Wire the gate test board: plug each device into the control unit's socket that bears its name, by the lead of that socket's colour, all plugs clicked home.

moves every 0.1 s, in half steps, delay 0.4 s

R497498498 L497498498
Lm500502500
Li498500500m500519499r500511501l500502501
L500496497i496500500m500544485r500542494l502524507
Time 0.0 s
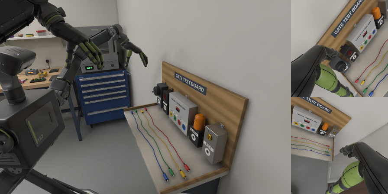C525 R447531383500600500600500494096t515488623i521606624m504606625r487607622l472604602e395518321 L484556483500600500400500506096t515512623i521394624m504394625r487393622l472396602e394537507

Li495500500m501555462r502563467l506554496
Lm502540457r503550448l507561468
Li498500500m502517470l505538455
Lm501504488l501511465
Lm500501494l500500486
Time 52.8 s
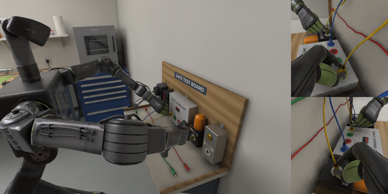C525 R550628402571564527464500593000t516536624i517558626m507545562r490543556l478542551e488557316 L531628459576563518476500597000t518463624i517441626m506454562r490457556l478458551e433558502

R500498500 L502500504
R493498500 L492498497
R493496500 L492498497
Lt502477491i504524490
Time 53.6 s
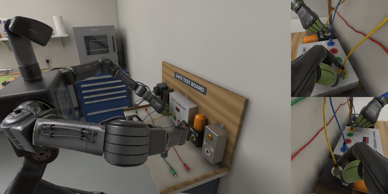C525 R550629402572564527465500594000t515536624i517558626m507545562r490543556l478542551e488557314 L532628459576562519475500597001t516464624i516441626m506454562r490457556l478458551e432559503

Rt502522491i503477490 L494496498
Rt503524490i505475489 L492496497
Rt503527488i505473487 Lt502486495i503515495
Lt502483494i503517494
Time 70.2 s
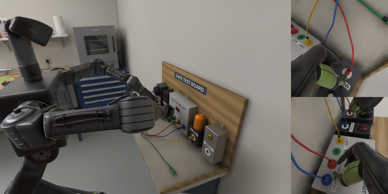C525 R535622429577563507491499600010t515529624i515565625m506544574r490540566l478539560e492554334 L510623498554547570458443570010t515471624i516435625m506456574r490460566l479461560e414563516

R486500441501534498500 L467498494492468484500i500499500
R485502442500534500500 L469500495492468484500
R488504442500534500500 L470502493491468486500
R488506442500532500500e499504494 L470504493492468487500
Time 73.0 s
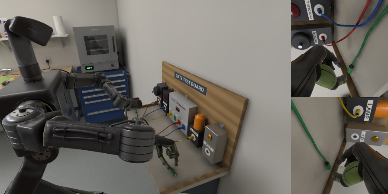C525 R524636370528564429594497535011t515528624i515565625m506544574r490540566l478539560e491569327 L479636495485564575402502478011t515471624i515435625m506456574r490460566l479461560e416586512

R498536499 L500534497
R500524500501496498500e501506508 L500522497
Re501500508 L498512499
R498500499500500500500
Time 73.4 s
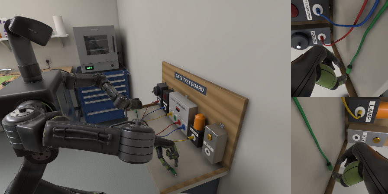C525 R524639370530564430593498538011t515528624i515565625m506544574r490540566l478539560e491570327 L479639495485564575402502478011t515471624i515435625m506456574r490460566l479461560e416587512

Ri500501500
Rt501504500i500495500 Lt500496501i500505500
R498500499
Rt501504500 Lt501496500i501506500
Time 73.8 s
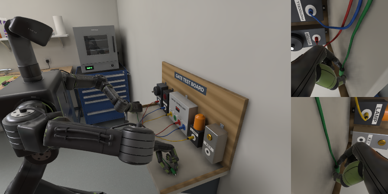C525 R524644370533564431591497541011t514528624i515565625m506544574r490540566l478539560e491572328 L479643495485564575402502478011t515471624i515435625m506456574r490460566l479461560e416590510

Rt501504500i501493499 Lt501494500i501507500
Rt501504500 Lt501494500i501507500
Rt501504500i501493499 Li501508499
Rt501501500i501497499 Lt501494498i502509497
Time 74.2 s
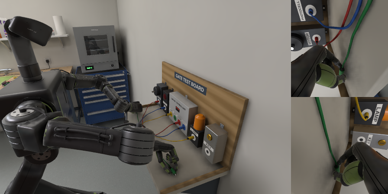C525 R524644370533564431591497540007t514531624i515562626m506544574r490540566l478539560e491572328 L479643495485564575402502478007t514469625i515437626m506456574r490460566l479461560e416590510

Rt502510497i502488496m500499499r500500498l501501498 Lt502484494i503519493m500500497r500500498l500500498
Rt503520492i504479491m500500497r500500497l501500497 Lt503475489i505527488r500500497l501500497
Rt503526489i505474488r500500497l501500497 Lt504473488i506528487m500500497
R497496498500498500500i505474488m500500497r500500497l501500497 L497496498500502500500t504473488i506530486m500500497r500500497l501500497
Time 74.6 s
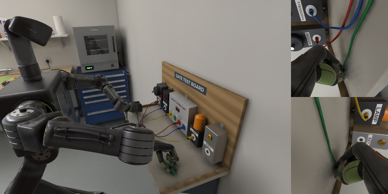C525 R524644370533564431591497540004t514533625i516560626m506544574r490540566l478539560e491572328 L479643495485564575402503478002t514465625i515440627m506456574r490460566l479461560e416590510

R497474498500484500500i505473487m500500497r500500497 L499472494500514500500m500500497r500500497
R501450498500472500500t503521492i504476490m500500497r500500497l500500498 L504448488500526500500t503477490i505527488m500500497l500500497e485464521
R508448499499466502500t502513496i503484494m500500497r500500497l500500498 L518446471500534500500t502484494i503519493m500500497r500500497e494464515
R514458501499464502500t502510497i502488496m500500497l500500498 L533460455500536500500t502487496i503515495m500500497l500499498e510474503
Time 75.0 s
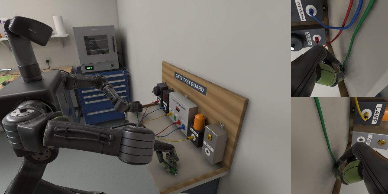C525 R524644370533564431591497540000t515536624i516558625m506544571r490540563l479539557e491572328 L479643495485564575402503478000t515463624i516441626m506456571r490460563l479461557e416590510

R520468502502464501500m500500497r500501497l500501498e481482444 L543470447499534502500m500500497r500499497l500499498
R524472500500464500500m500500497l500501498e477492439 L547472445499534502500m500500497
R524474500500466500500t502513496i501487495m500500497e476488444 L544472446500536500500m500500497l500499499
R522474501500466500500t503515495i502484494r500501499l500501499e476482451 L543474444500536500500t502484495i501516494m500499498r499499499l500499499
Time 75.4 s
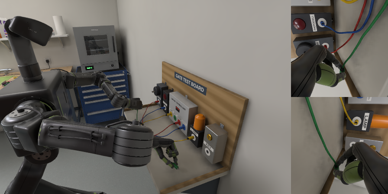C525 R526635370546564438581498559001t514535624i517558626m506544568r490540560l479539554e490565321 L483634491501564577400503499001t515465624i516442626m506456567r490460559l479461554e414584513

R520478500500464500500t503518493i502481492m500501498e476476458 L540478448500534500500t502486496i501515495
R522478501500464500500t503521492i503479491r500501499l500501499e476472461 L543478450498534499500t503484495i502516494r499499499l500499499
R523484502500464500500t503523491i504477490r499501499 L543486450500536500500t502485495i502514495r500499499
R523488502500464500500t504525489i505475488 L543488450500536500500t502484494i502516494r500498499
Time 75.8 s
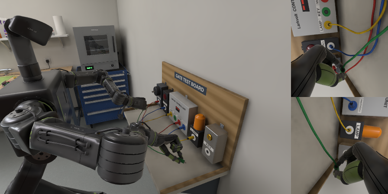C525 R532629371561564453563498578002t515534624i516558626m506544564r490541557l478540552e485561309 L494628479520564574403501525001t515465625i517442626m506456563r491459557l479460552e419580512

R524490500502464501500i503474487r500501499 L542490449500534500500t502481493i503518493
R522492501502464501500 L541492450498534499500t503479492i504521491
R522494501500464500500i505475488 L542496452498536499500t503477491i504524490
R522498501500464500500 L541498453499536502500t503479492i504521491
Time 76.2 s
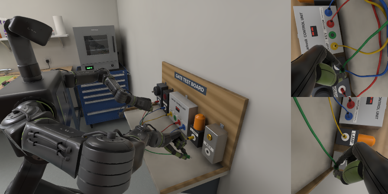C525 R538626372571564470539499592001t515535624i519557626m506545562r490542556l478541551e480557300 L505625467539564567413501550002t515465625i516442626m506455563r490458556l478458551e423577510

R523498502500464500500t504522491i504477490 L541498453500536500500t503477491i502523490
R523500502500466500500t504525490i505475488 L542498456498534499500t505475490i500526488e527480480
R524502505500466500500t504522491i504478490 L540502462499534502500t509474489i499528486e522480484
R525508503500464500500t503514495i502485494 L536508474499536502500t512474489e518480486
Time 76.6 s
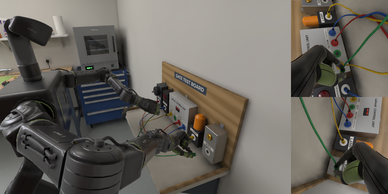C525 R543625373576564490513499599001t515535624i516557625m506545562r490543556l478541551e476555294 L515624456555564554429500571001t515465624i519442626m506455563r490457556l478458551e427576507

R526514504499464502500t502511497i501489496 L533516492498536499500i505528487e513478489
R523522506499466502500 L527522507498532499500
R513512507500478500500i501488496 L515512511498520499500t503472488
Lt500475490i505524489
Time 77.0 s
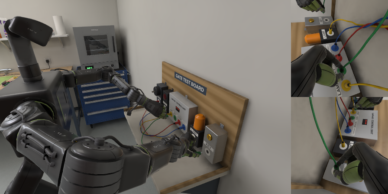C525 R549625374576564510487500599001t515535624i516557625m506545562r490543556l478541551e476555294 L525624446566564538450500587000t511464624i516442626m506455563r490457556l478458551e432572503

Lt498483494i503517494m500500499
Lt497487495i502514495
hold
hold
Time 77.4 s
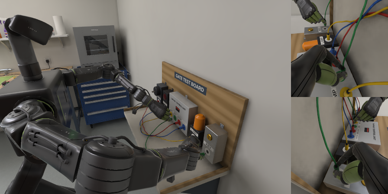C525 R554629376572564525467500595002t515534624i516558626m506545562r490543556l478541551e479558298 L531629446572564525468500595001t520464625i516442626m506455563r490457556l478458551e434568501

Lt500486496
L496498502
R495496504
hold
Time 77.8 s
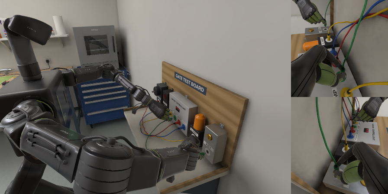C525 R553629375573564525467500595002t515534624i516558626m506545562r490543556l478541551e479558298 L531628445573564525468500595002t517465624i516442626m506455562r490457556l478458551e434568501

hold
hold
R505496504 L502498501501508498500
R513496507500498500500 L509496504502514497500
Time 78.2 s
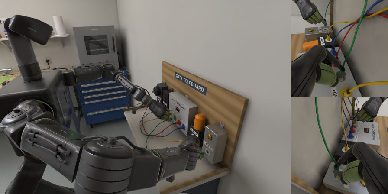C525 R553629376573564525468500595002t515534624i516558626m506545562r490543556l478541551e479558298 L531628446573564525468500595002t516465625i516442626m506455562r490457556l478458551e434568501

R514496508 L513494507500510497500
R514496505 L511496505
R514496505 L511498508
R514496505 L512496511
R512496504t501514495i503485494 L510498510t500483494i503517494m500500501
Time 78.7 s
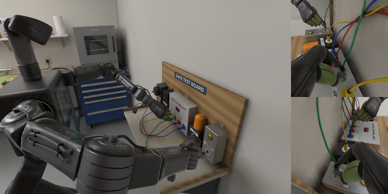C525 R555629376572564525467500594002t515534624i516558626m506545562r490543556l478541551e480558299 L532628446574563521473499596002t516465625i516442626m506455562r490457556l478458551e435565500

Rt500517494i503483493 Lt500480492i504520492
Rt501520493i504481492 Lt500478491i504522491
Rt501522491i503479490 Lt500476490i503525489
Rt501525490i502476489 L504498505t500474489i502528487
